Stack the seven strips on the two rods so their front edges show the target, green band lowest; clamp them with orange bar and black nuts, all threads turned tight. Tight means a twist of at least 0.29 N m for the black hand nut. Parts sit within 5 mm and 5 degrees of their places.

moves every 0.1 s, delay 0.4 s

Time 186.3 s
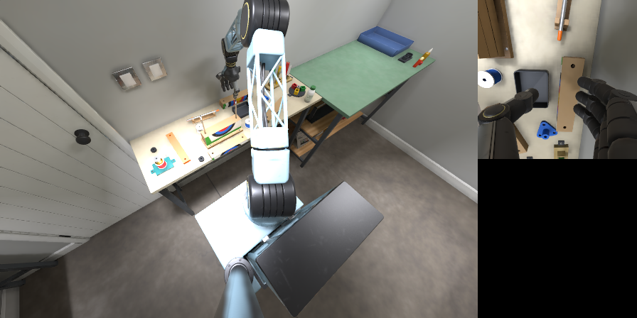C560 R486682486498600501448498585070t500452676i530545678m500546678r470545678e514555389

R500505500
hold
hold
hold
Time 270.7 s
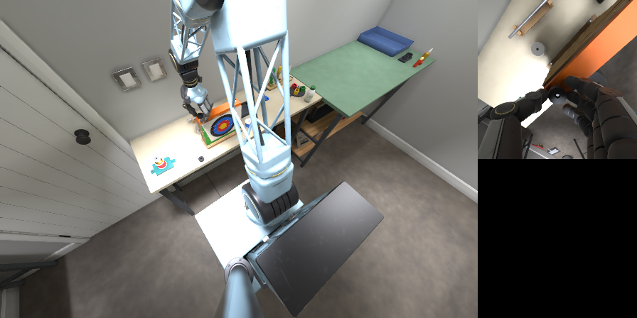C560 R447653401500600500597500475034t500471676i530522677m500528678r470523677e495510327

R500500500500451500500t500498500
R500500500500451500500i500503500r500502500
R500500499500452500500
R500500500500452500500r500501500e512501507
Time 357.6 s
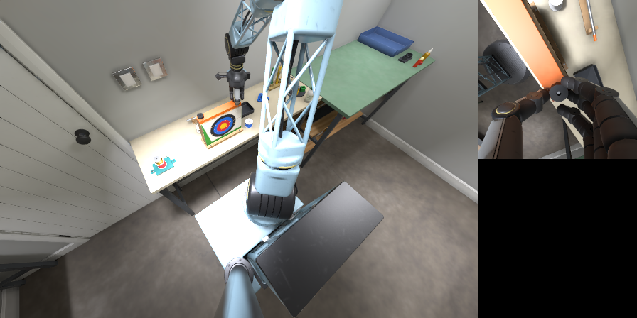C560 R495654432500600502496498600032t500474675i530515676m500529678r470511674e525514344

R500500503500463500500i500510502m500502500r500515503
R499500503500455500500t500497501i500504501m500499500r500509502e518505506
R499500502500451500500t500501501
R499501502500455500500i500497500m500496500r500497501
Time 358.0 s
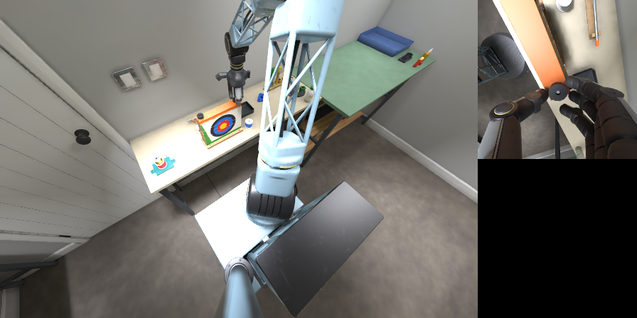C560 R495654433500600502480498598040t500469675i530525677m500533678r470519676e526515344

R498500502500464500500t500506500i500493500m500493500r500493500
R498501501500476500500t500509500i500490500m500491500
R499500500500488500500t500511500i500495500m500494500r500494500
Rt500506500i500495500m500494500r500495500
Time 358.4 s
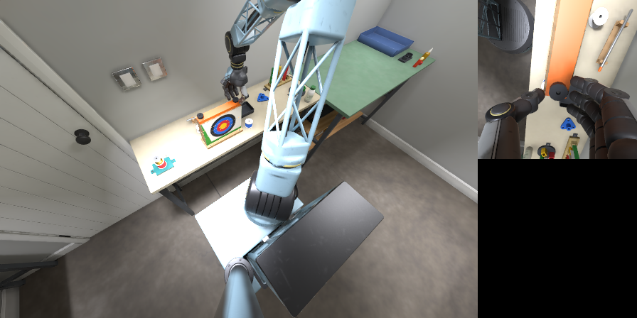C560 R495653434498600501426498568045t500464676i530532678m500533678r470531678e532516346

Rt500502500i500496500m500500499
Rt500509496i500495498m500493497r500496498
R500500499500501500500t500520492i500490497m500487496r500492497
R500500499500503500500t500525489i500489495m500484495r500489495
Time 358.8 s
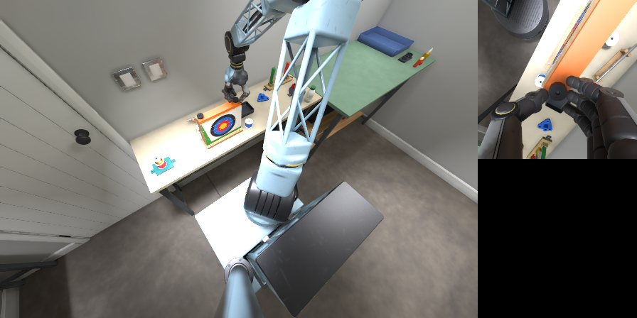C560 R494654434498600501410498543031t500472676i530524678m500527679r470524678e535518348

R500500499500506500500i500491497m500484495r500491497
R499500499500514500500t500523490i500492497m500481494r500494498
R499499499500523500500t500521492i500493498
R500499499500535500500t500520492
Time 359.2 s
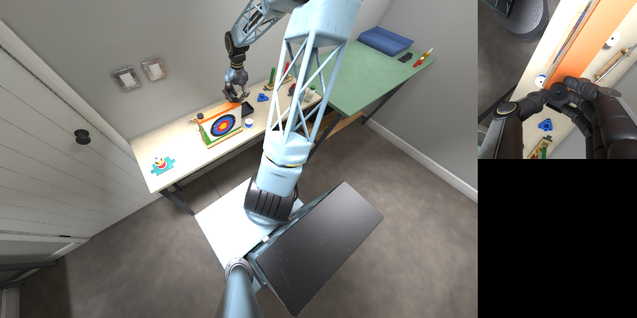C560 R494654434498600501410498544028t500475675i530517676m500527678r470517676e535518348

R500499498500544500500t500519493i500496499m500481495r500501501e486495494
R500500499500545500500t500518494i500498500m500481495r500502501
R500500500500539500500t500516494i500499500
R500500501500527500500t500515494i500501500m500481494r500502501
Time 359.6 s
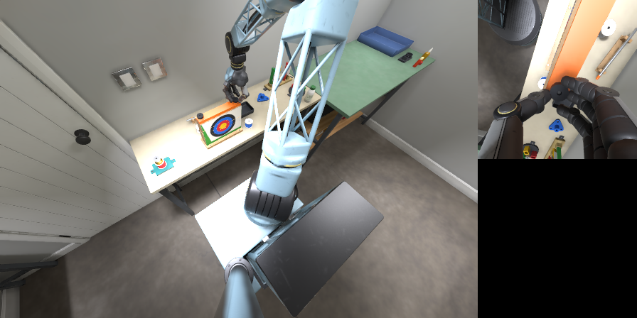C560 R495654434498600501422498563026t500477675i530515676m500527678r470510674e533517347

Rt500514495i500502500m500482495r500503501
Rt500513496i500503501m500483495
Rt500512496r500503501
hold
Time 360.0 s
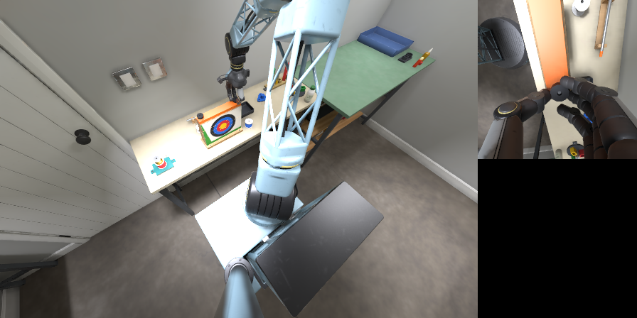C560 R495654433499600502466498594028t500477675i530513676m500528679r470511674e528515345

R500500502500504500500t500511496i500503501
R500500502500511500500m500484495
R500500501500518500500
R500500501500520500500
R500500501501517500500
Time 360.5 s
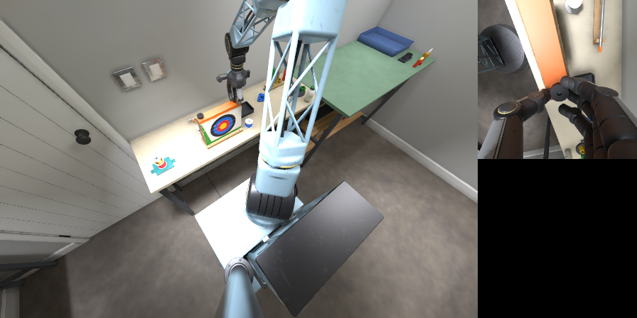C560 R495654433500600502471498596029t500476675i530514676m500528679r470514676e527515345

R500500502501511500500
hold
hold
hold
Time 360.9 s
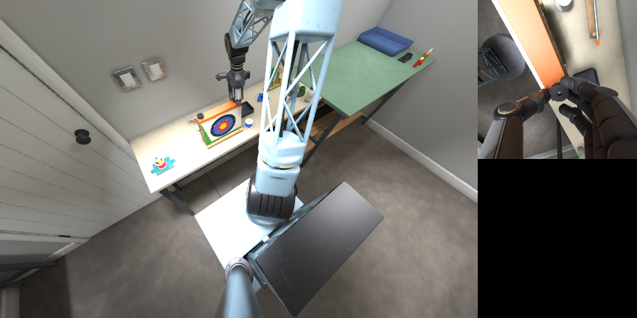C560 R495654432500600502489498599028t500477675i530513676m500528679r470515676e525515344

hold
hold
R501499502500499500500t500505498i500502500m500493498
R501499502500497500500t500499500i500501500m500500501
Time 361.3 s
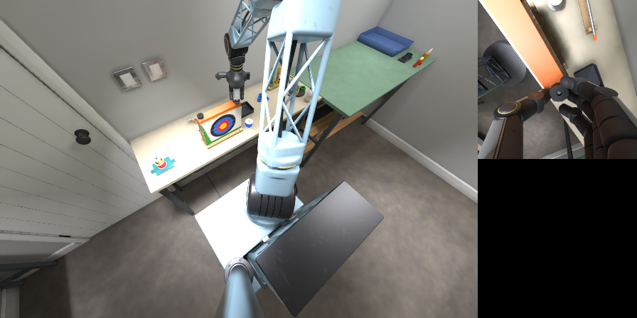C560 R495654432500600502497498600028t500476675i530513676m500528679r470515676e524514344

R501499502500496500500m500501500
R501498502500494500500r500501500
R501499502500488500500t500500499i500502500m500501499r500502500
R501499503501479500500t500499499i500503500m500502499r500503500
R501499503501467500500t500496500i500508501m500505500r500507501
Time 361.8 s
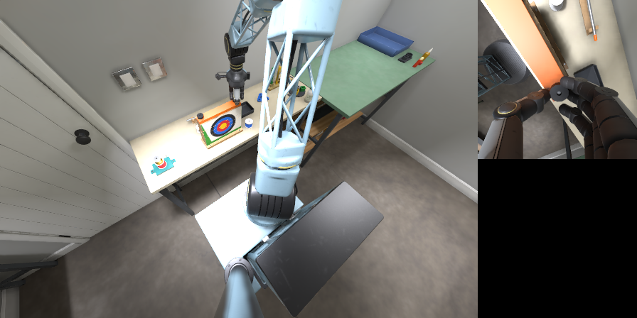C560 R495654432500600502495498600029t500475675i530513675m500528679r470515676e524514344

R500499503500457500500t500491500i500518502m500508500r500514502e519505506
R499500503500452500500i500520502m500505500r500513502
R499500503500453500500t500501501i500502502m500496500r500501502
R498500502500461501500t500507501i500497501m500491500r500497501
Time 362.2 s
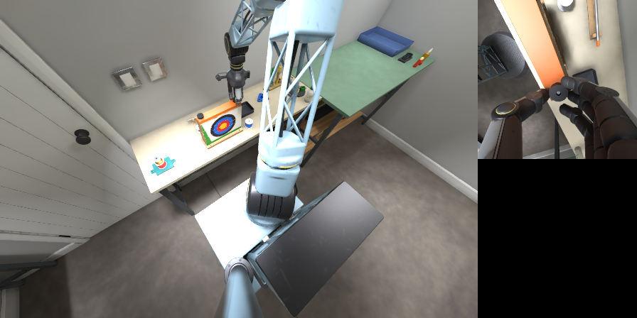C560 R495654433500600502478498598033t500473675i530515676m500530678r470516676e526515344

R498500501500471500500t500511500i500490500m500488499
R499501501500484500500t500505500i500495500m500493500r500495500
Rt500505500i500495500m500494500
R500500500t500510496i500496498m500495498r500494498
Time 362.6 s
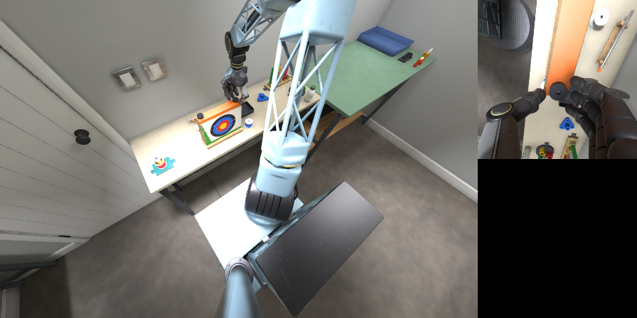C560 R495653434499600502426498567046t500466675i530532678m500535678r470528678e533516346

Rt500522491i500491496m500489496r500490496
Rt500526488i500489495m500486495r500489495
R499500500500501500500t500522491i500493498m500487496r500493497
R499500500500504500500t500521491i500493498m500484495r500496499
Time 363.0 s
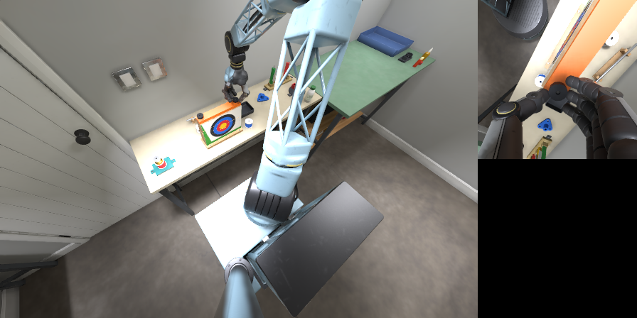C560 R494653434498600501410498544030t500473676i530523678m500526679r470522678e536518348

R499500500500511500500t500521492m500483495
R499500500500519500500
R499500499500530500500t500520492i500495499
R499500499500541500500t500518493i500496499m500484495
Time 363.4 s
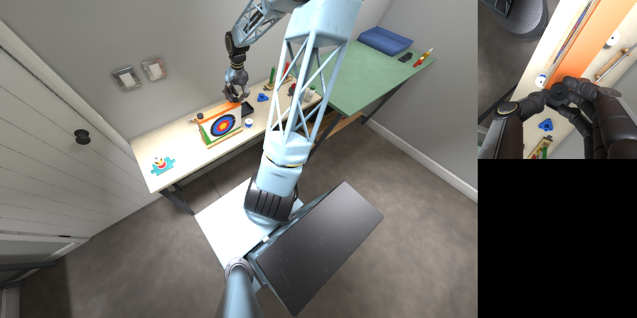C560 R494654434498600501411497545027t500477675i530517676m500527678r470511674e535518348

R499500498500546500500t500516494i500498500r500501501e485496495
R499500499500541500500t500515494i500501500m500484495r500502501
R500500501500532500500t500515495i500503501
R500499502500518500500t500513496i500506502r500502501
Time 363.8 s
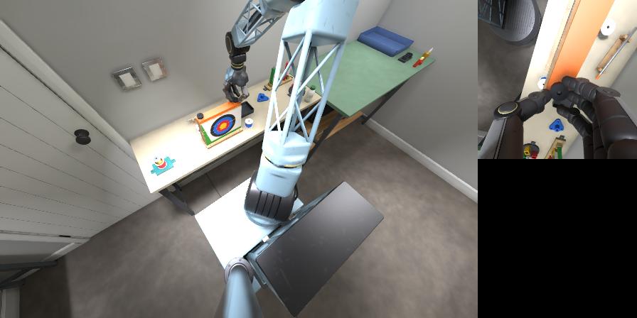C560 R495654434498600502424497564026t500478675i530516676m500527678r470510674e533517347

R500499503500508500500i500508503r500502501
Rt500512496m500484496
Rt500511496i500509503m500485496r500502500
R500500503500503500500t500510496m500486496r500502500
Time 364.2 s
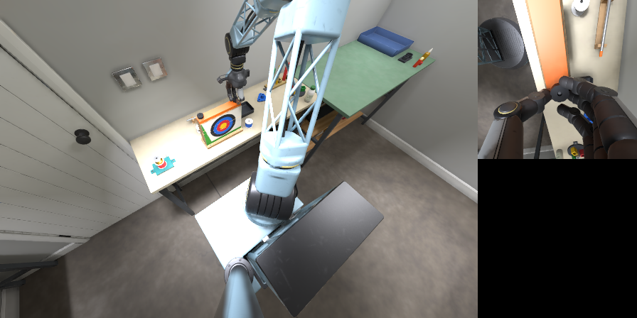C560 R495654432499600502466498594028t500478675i530511674m500529678r470511675e528515345

R501500503500509500500t500510497i500510503m500485496
R501500502500517500500
R501499502501521500500i500509503
R501499502501520500500
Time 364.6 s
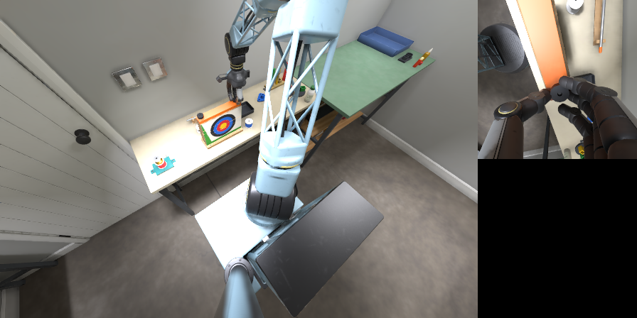C560 R495654432500600502470498595028t500477675i530511675m500529679r470513676e527515345

R501500503500515500500
hold
R500500502t500511496i500501500m500487496
Ri500498499
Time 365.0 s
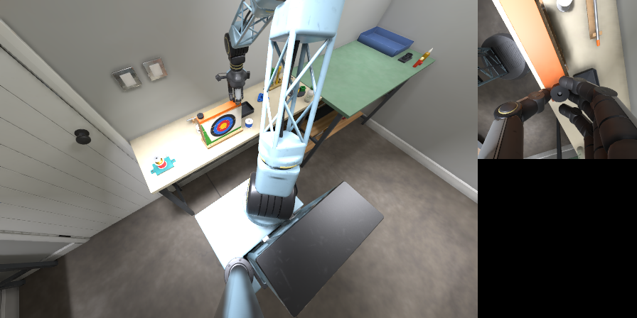C560 R495654432500600502488498599029t500477675i530511675m500529679r470514676e526514344

hold
Rt500507497m500492498
R499500502501499500500t500502499i500500501m500498499
R499499502501496500500t500499500i500501500m500501500
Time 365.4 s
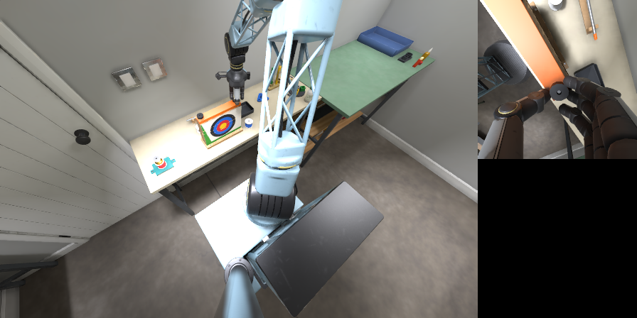C560 R495654432500600502497498600028t500476676i530519677m500527678r470514676e524514344

R499499502500495500500i500502500r500501500
R499499502500493500500i500502500m500501500r500502500
R499499502500486500500t500500499i500502500m500501500
R500499502501477500500t500497500i500504500m500504500r500505500
R500500503500465500500t500493500i500509501m500507500r500512502
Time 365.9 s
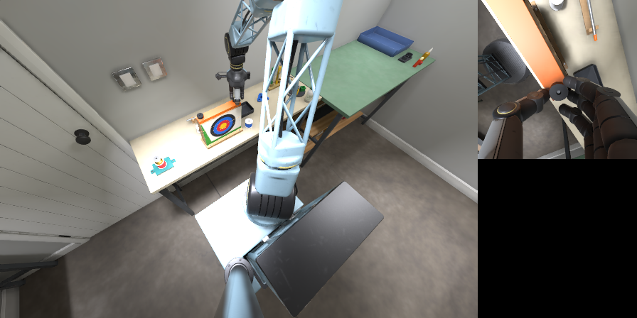C560 R495654432500600502494498600031t500474676i530519677m500528679r470514676e524514344

R500500503500456500500t500491500i500511501r500514502
R499500503500452500500t500494500m500504500r500512502e521506508
R498500502500454501500t500504500i500497500m500495499r500498501
R499500502500462501500t500509500i500495500m500490500r500496501
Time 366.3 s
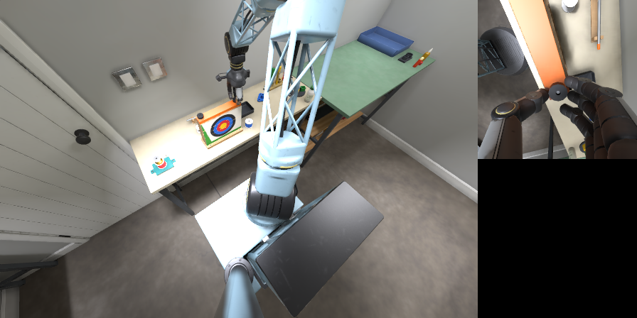C560 R495653433500600503471497596035t500472676i530522677m500530679r470518676e526515344

R499500501500473500500t500512500m500487500
R499501500500486500500t500505500i500495500m500489500r500495500
Rt500501500i500495500m500499500r500495500
Rt500503499i500499500m500497499r500499500
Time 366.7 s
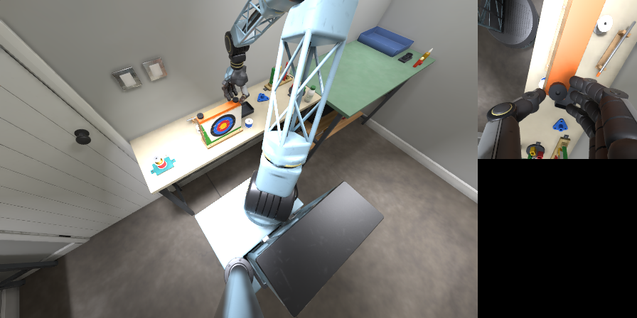C560 R494653434498600501419498559042t500467676i530529678m500533678r470528678e533517347

Rt500515495i500496498m500491497r500495498
Rt500524490i500492496m500485495r500491496
R500500499500502500500t500525490i500490497m500484495r500489496
R499500499500505500500m500483495
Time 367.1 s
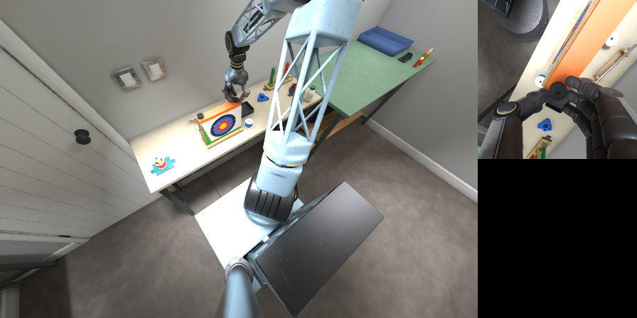C560 R494653434498600501410497544031t500473677i530522678m500527679r470522678e536518348

R498500499500513500500t500520492i500494499m500482495r500497499
R499500499500522500500t500519493i500495499
R499500498500533500500t500517494i500497499m500483495r500502501
R499500498500543499500t500515494i500499499m500484495
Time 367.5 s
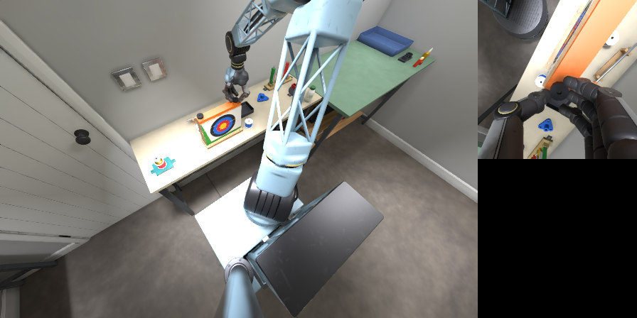C560 R495654434497600501411497545027t500477675i530518676m500527679r470513675e536518348

R499500499500545499500t500514495i500501500r500503501
R499500500500540500500t500513496i500503501m500485496
R498500500500529500500t500512496m500485496r500502501
R499500502500516500500m500484496
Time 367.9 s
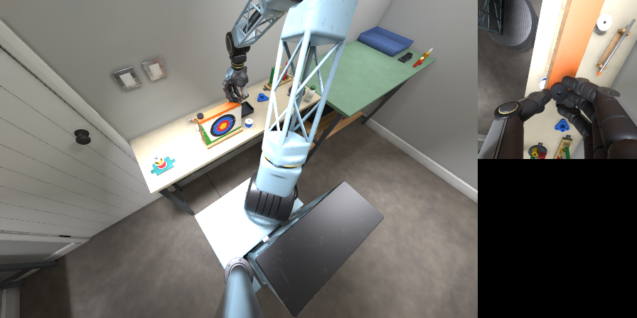C560 R495654433498600502430497572027t500478675i530516676m500528679r470512675e533516347

hold
Rt500512496i500505501r500501500
Rt500511496
R500500502500502500500m500485495r500501500
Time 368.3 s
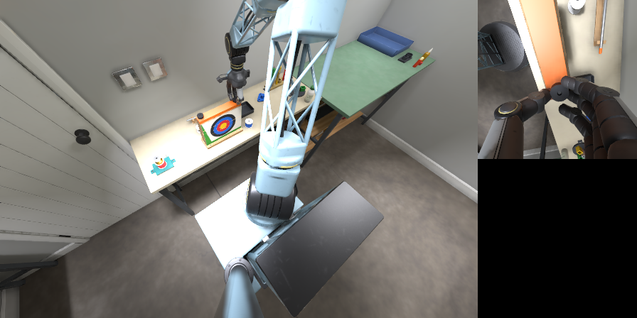C560 R495654433500600502470498595027t500477675i530515675m500528679r470514676e527515345

R499500502500509500500i500502501m500486496
R499500501500517500500t500513496i500500501m500485496e498499499
R499500501501520500500t500514495i500498500r500499500
R499500501501518500500
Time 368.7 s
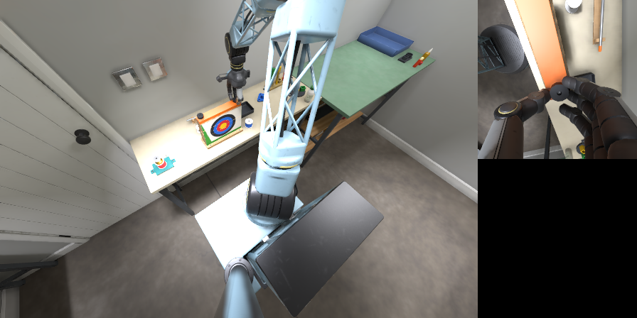C560 R495654433500600502472498596028t500476676i530517676m500527679r470515676e526515345

R498500501500511500500t500513495
R498500501500505500500t500512496m500487496
Ri500499499r500501500
Rt500511496
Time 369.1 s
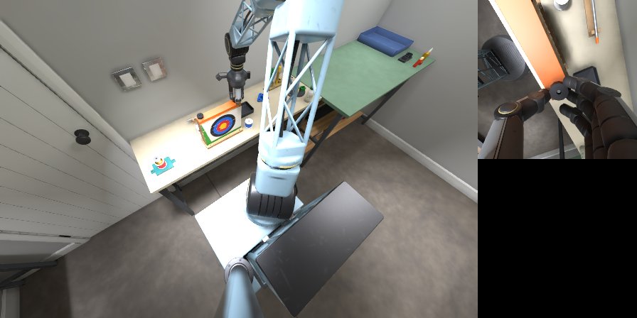C560 R495654432500600502491498600026t500477676i530518677m500526679r470515676e525515344

Rm500488496
Rt500506498i500499500m500493498
R498499502500498500500t500501500i500500501m500499500r500499500
R498499502500496500500t500499500m500501500r500499500
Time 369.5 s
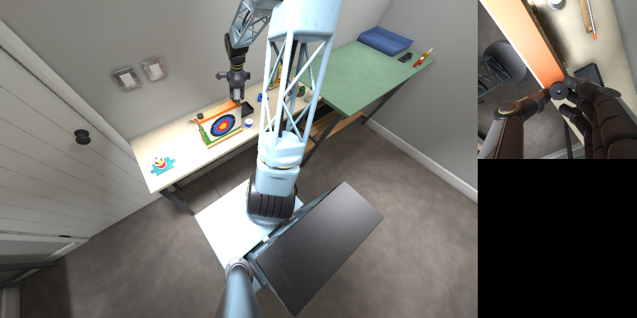C560 R495654432500600502497498600026t500477675i530518676m500526679r470515676e524514344

R498499502500495500500i500501500r500501500
R498499501501492501500t500500499m500501500
R498499502501485501500t500500499i500502500m500502500r500502500
R499499502500475500500t500497499i500505500m500505500r500505500
R499500503500463500500t500492499i500510500m500507499r500512501
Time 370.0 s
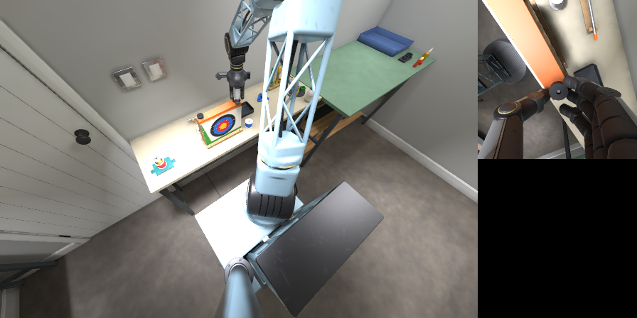C560 R495654432501600502494498600029t500475676i530519677m500527679r470515676e525514344

R499500503500455500500t500490500i500511501r500514502
R500500503500451500500t500491500m500502499
R499500502500455500500t500503501i500497501m500494500r500498501e519506508
R498500502500464500500t500510501i500493501m500489500r500496501
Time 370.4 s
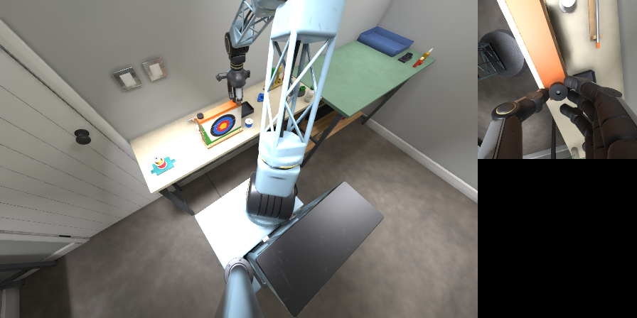C560 R495653433500600502474498597033t500473676i530521677m500529679r470517676e526515345

R499500501500477500500i500490500m500488500
R500500500500489500500t500505500i500495500m500495500r500495500
Rt500505500i500496500m500500499r500495500
Rt500510496i500496498m500494498r500495498
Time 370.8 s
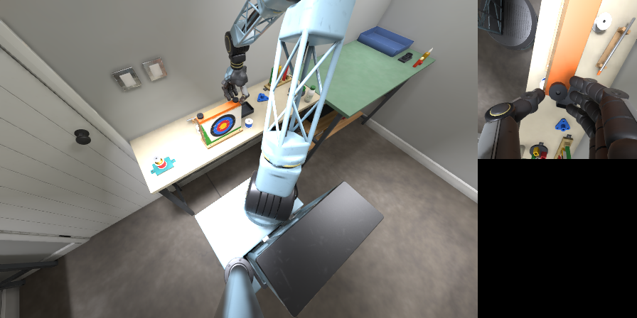C560 R494654434498600501422498562045t500464675i530530678m500533678r470529678e533517347

Rt500520493i500491497m500488497r500492497
Rt500524490i500489496m500484495r500490496
R499500500500503500500t500521491i500492497r500493497
R499500500500506500500t500520492i500492498m500483495r500495499
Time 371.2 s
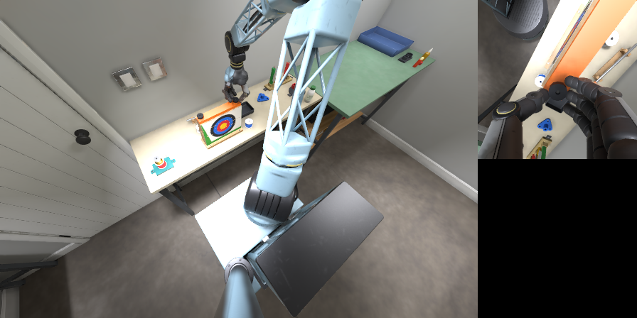C560 R494654434498600501410498544030t500473676i530522678m500526679r470523678e536518348

R499500499500514500500t500518493i500493498r500499500
R499500499500523500500t500517494i500494499m500484496r500500501
R500500498500535500500t500515495i500496499r500501501
R500500497500544500500t500514495i500498499m500484496r500502501
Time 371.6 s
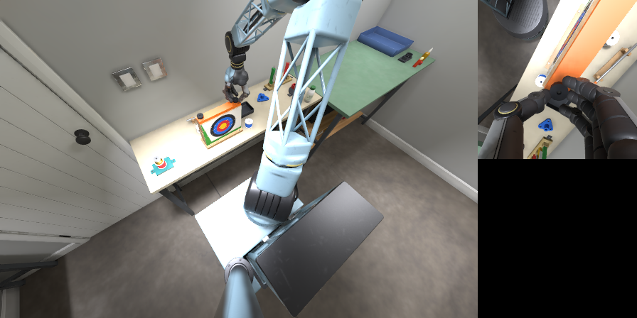C560 R495654434498600501411498545026t500477675i530517676m500527678r470514675e535518348

R499500498500545500500t500513496m500485496
R500500500500539500500t500511496i500503501m500488497r500503501e488498497
R500500501500526500500t500510497i500507503
R500500502500513500500t500509497i500508503m500488497r500503501
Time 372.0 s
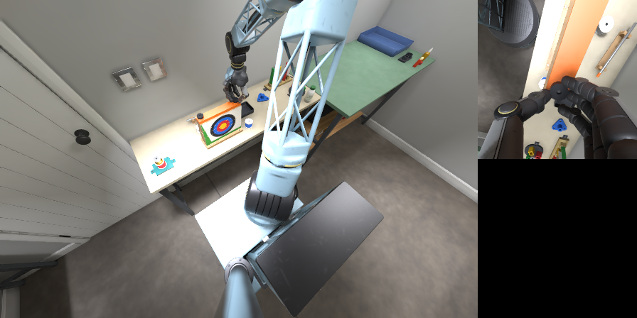C560 R495654434498600502427498568027t500477675i530515676m500527679r470513675e532516347

hold
Rt500508497i500508502
R501500503m500487496r500501500
Rm500485495r500501500
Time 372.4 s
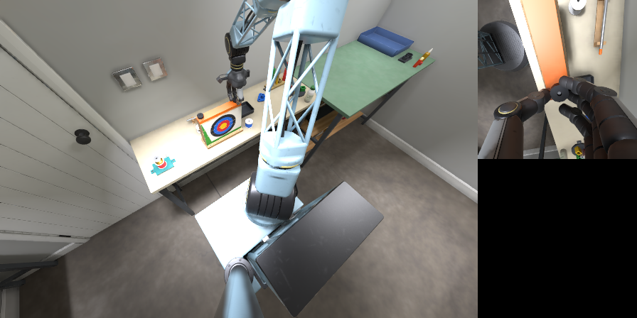C560 R495654432499600502469498595028t500477675i530511675m500528679r470515676e527515345

hold
R501500503500504500500t500510497m500485495
R501500502500512500500m500484496r500499500
R501500501500519500500t500512496i500507502m500484495
R501500501501521500500
R501500502501518500500
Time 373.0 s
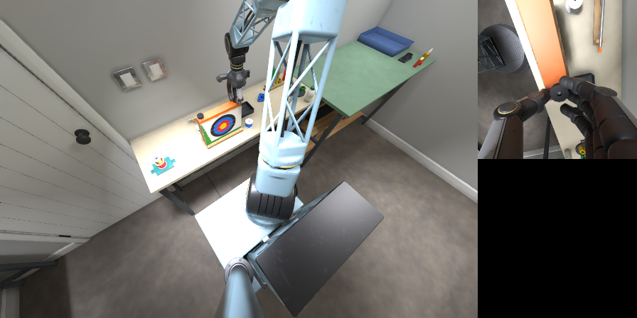C560 R495654432500600502471498596028t500476675i530512675m500528679r470517676e527515345

R499500501500511500500i500501500
Rr500499500
R500500502
Ri500501501
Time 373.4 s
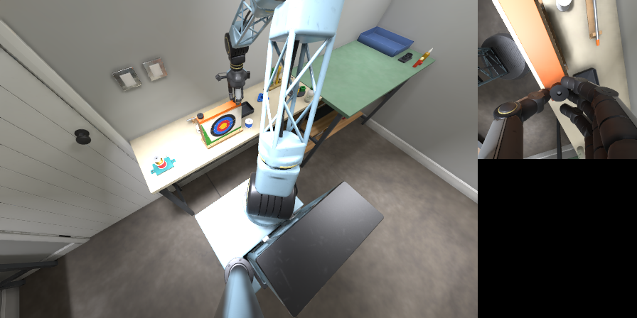C560 R495654432500600502489498599028t500476676i530516676m500528679r470517676e525514344

hold
Rm500485496
R500500502501500500500t500506498i500501500m500493498
R500499502501498500500t500499500m500500501
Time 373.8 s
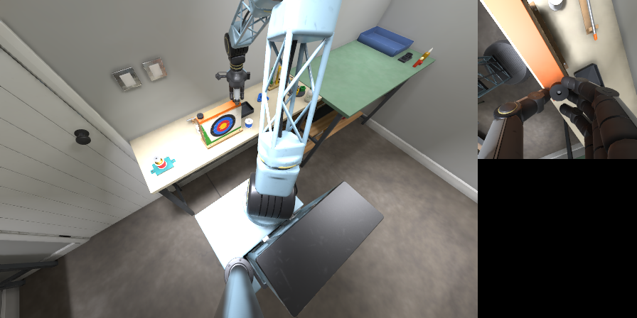C560 R495654432500600502497498600028t500476676i530515676m500527679r470516676e524514344

R500499502500497500500m500501500r500501500
R500499502500496500500i500502500
R500499502500491500500t500500499m500501499r500502500
R500499502500483500500t500499500i500503500m500502500r500503500
R500499503500472500500t500496499i500508500m500506499r500507500
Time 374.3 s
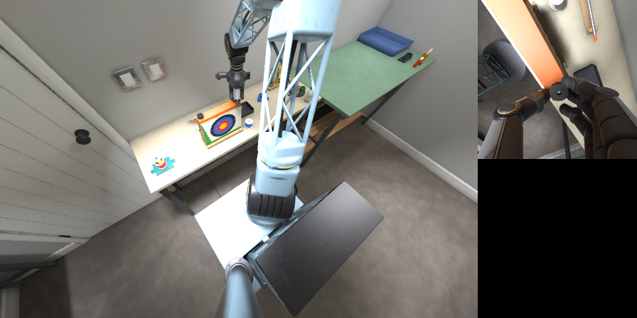C560 R495654432500600503494497600030t500475676i530515676m500528679r470516676e524514344

R500500503500461500500t500491500i500514501m500508500r500513501
R499500503500454500500t500490499m500505499r500513501e520505506
R499500502500451500500t500498500i500505501m500499499r500505501
R499500502500457501500t500506500i500497501m500494500r500497501
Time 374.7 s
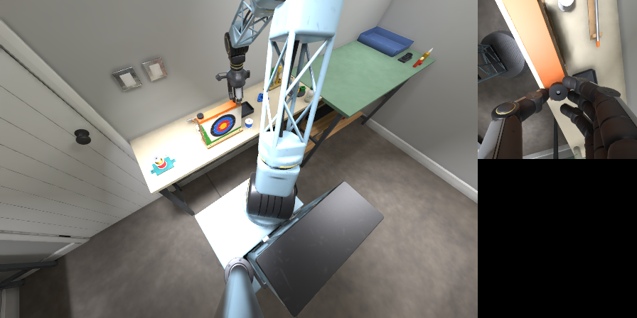C560 R495654433500600502477498597034t500472676i530518676m500530679r470518676e525515344

R498500501500466501500t500511501i500493501m500490501r500493501
R498501501500479500500t500511500i500496500m500489500r500496500
Rt500504500i500495500m500494500r500495500
R500500500500498500500i500499500m500499500r500499500
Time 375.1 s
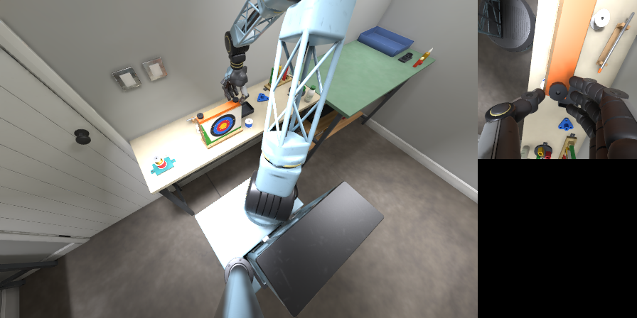C560 R495653434499600502424498565045t500465675i530529677m500534678r470529677e532516347

Rt500512496i500494499m500493498r500494499
Rt500523490i500489496m500487495r500489496
R500501500500501500500t500529487i500486495m500483494r500486495
R499500500500503500500t500525489i500490496r500490496
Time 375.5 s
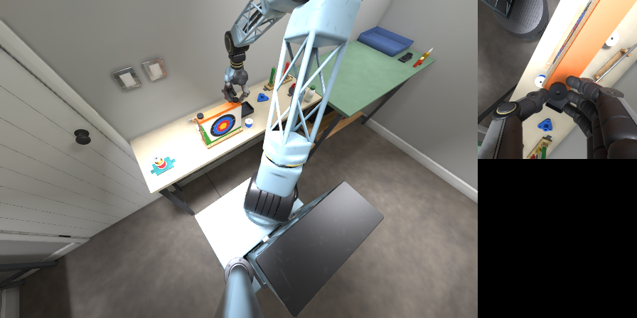C560 R494653434498600501410498544031t500473676i530523678m500527679r470523678e535518348

R499500500500508500500t500524490m500481494
R499500500500516500500t500522491i500493498r500499500
R499500500500526500500t500521492i500494499m500482495r500501501
R499500499500537500500t500519492i500496499
